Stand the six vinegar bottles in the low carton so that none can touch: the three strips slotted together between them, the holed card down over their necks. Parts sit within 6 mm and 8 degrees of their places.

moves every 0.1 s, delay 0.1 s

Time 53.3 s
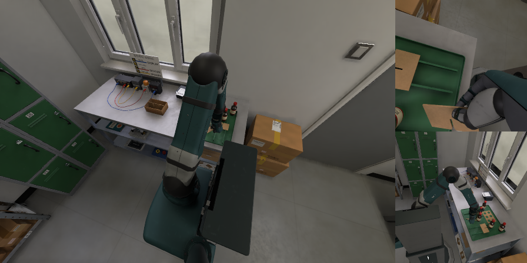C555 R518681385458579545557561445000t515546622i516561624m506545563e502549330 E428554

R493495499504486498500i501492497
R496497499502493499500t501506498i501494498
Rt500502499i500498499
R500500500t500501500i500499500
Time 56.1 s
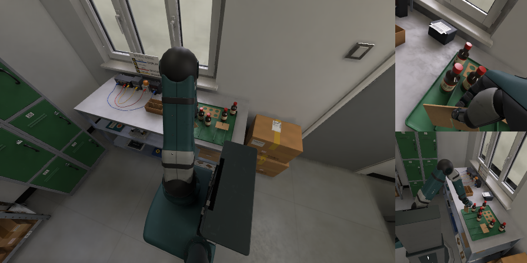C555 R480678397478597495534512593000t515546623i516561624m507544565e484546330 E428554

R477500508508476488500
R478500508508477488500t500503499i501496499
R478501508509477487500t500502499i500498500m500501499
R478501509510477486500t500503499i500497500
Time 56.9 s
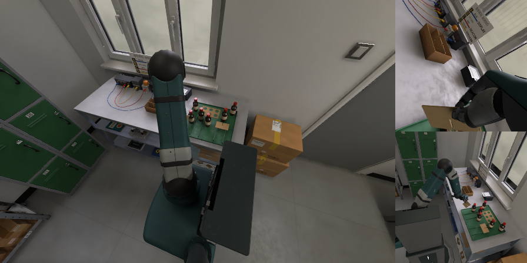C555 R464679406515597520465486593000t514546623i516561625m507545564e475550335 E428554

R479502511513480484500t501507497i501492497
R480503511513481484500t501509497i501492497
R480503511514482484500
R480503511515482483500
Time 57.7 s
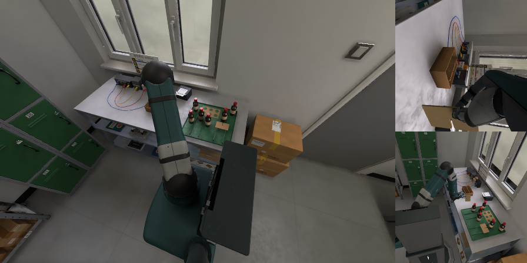C555 R448680418533564569416487553000t514547623i516560624m507545563e464561345 E428554

R480504512517487482500
R480505513518488481500
R480505513518489481500
R482505512518490481500
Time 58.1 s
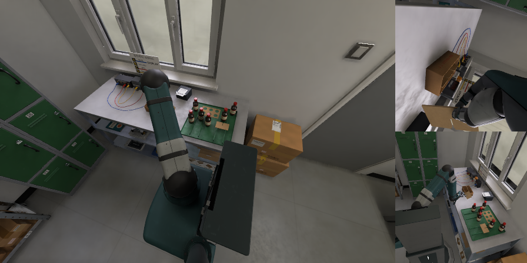C555 R439681425532531590406503533000t514547623i516560624m507545563e457574352 E428554

R483505511517492483500
R486504509514494486500
R490502507510496490500t501504498i501495498
R494501504506498494500t501503499i501496499
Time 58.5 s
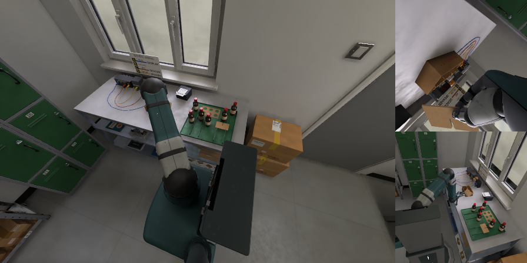C555 R434682429528507596405516526000t514547623i516560624m507545563e453582354 E428554

Rt500501500i500498500
Rm500500501
Rt500502499
Rt501503499i501497499m500500502
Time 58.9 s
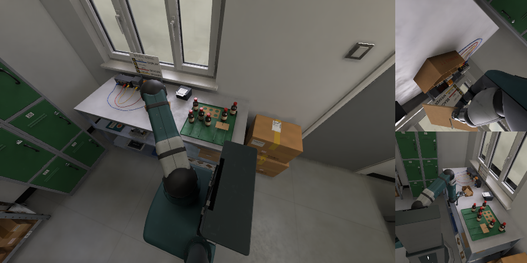C555 R433682430527502596405518526000t514546624i516561625m507545563e452584355 E428554

R500500499498500503500i501496499
R500499498496501508500
R501499496492502514500i500497499
R501498494488504521500t500503499
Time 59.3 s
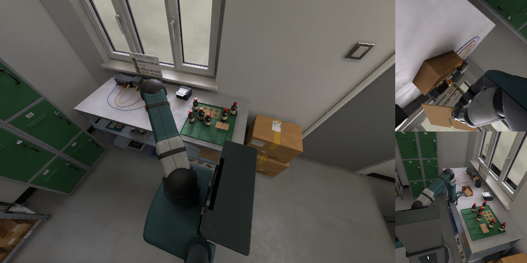C555 R433682429528509596404512526000t515546624i516561625m507545565e452584355 E428554

R502498493484506526500
R503498492482508530500
R503498492482509532500
R503498492482510532500
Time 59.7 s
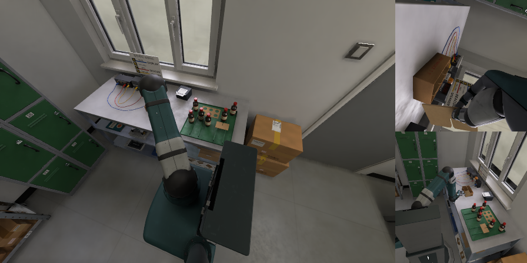C555 R434682425525546585411477539000t514546624i516561625m507545565e455575352 E428554

R504499492482511532500
R505499492482513532500
R505500492483514532500
R504499492484514532500
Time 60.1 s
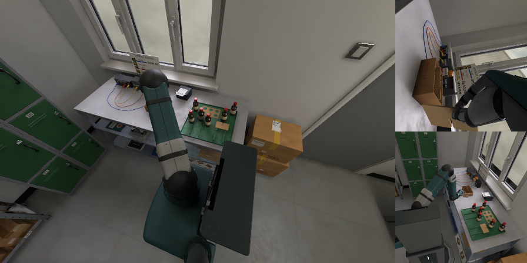C555 R435683421510575566437454562000t514546624i516561625m507545565e458570349 E428554

R505500492484515532500
R506501492484516531500
R506502492484517531500
R505502492484517531500
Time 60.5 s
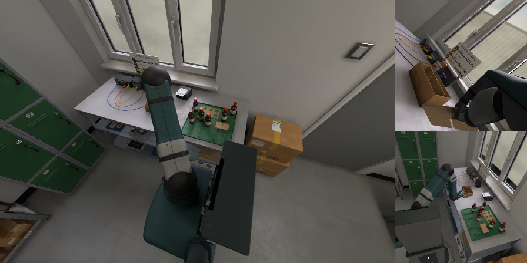C555 R436684417485587547477451584000t514546624i516561625m507545565e461567348 E428554

R506502492485518530500
R506502492485519530500
R506503491485519530500
R506504490486520530500
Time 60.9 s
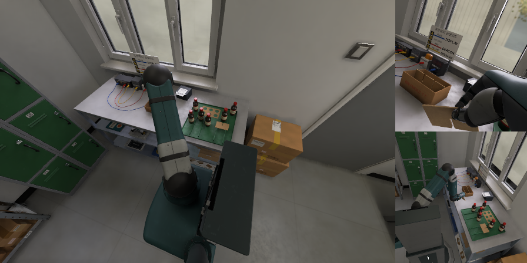C555 R437685413460584536515467593000t514546624i516561625m507545565e462566348 E428554

R506504491487520529500
R505506491488519526500
R504512493490514520500
R502521496494508511500
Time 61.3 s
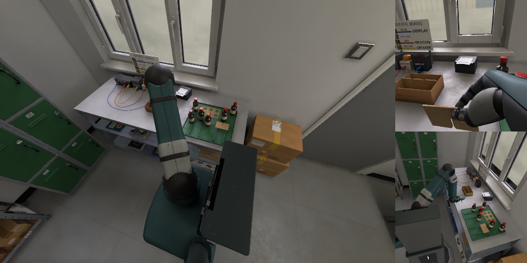C555 R438687409438570535548498588000t514546624i516561625m507545565e463566348 E428554

R501525499498503504500
R501526500500501501500
R501521500
R500515500
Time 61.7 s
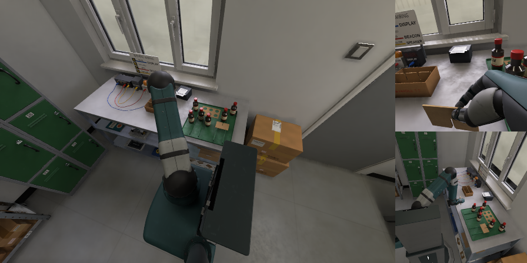C555 R438697408435567536552504585000t514546624i516561625m507545565e462574353 E428554

R500509500
R500506499
R501505500
R500505500
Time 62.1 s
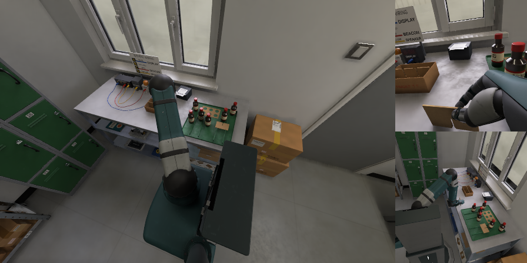C555 R438701408435567536552504585000t514546624i516561625m507545565e462579356 E428554

R500505500
R500504500
R500503500
R500502500
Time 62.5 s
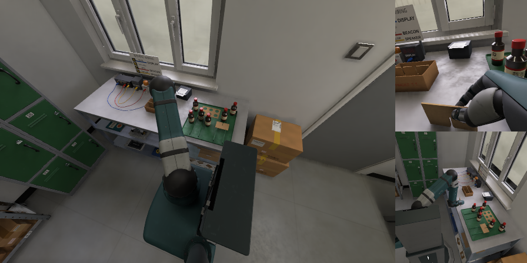C555 R438703408435567536552504586000t515546624i516560624m507545565e461581357 E428554

R500502500t501505498i501496499
Rt501506498i501495499m500500499
Rt501507497i501493498
R499500501499499499500t500509496i501492497m500500499
R498496503498497496500t500511496i501491497m500500499
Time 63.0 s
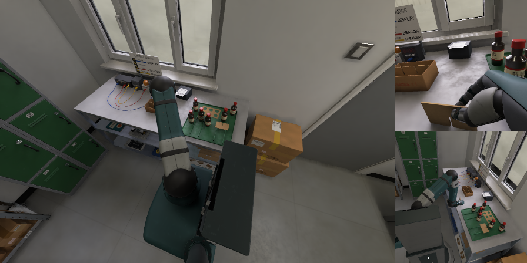C555 R439703408435567536552504586000t515546623i516560624m507545564e461581357 E428554

R496493506497494492500
R496491508496491487500t501506498i501495499
R497492509494488483500t500502499i500498499
R499495510494486481500m500500501
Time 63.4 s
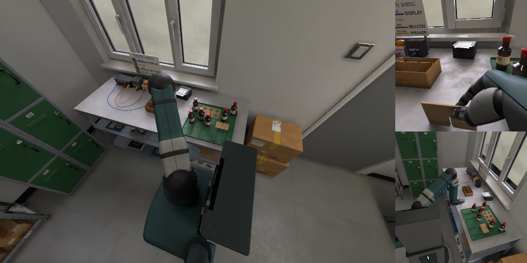C555 R438701410441576529545501589000t515547623i516560625m507545563e462576354 E428554

R500497511495485481500t500503499i500496499
R500498511496484481500i500497499
R500498511497482482500t501505498i501496499
R499498512499481482500t501503499i501497499
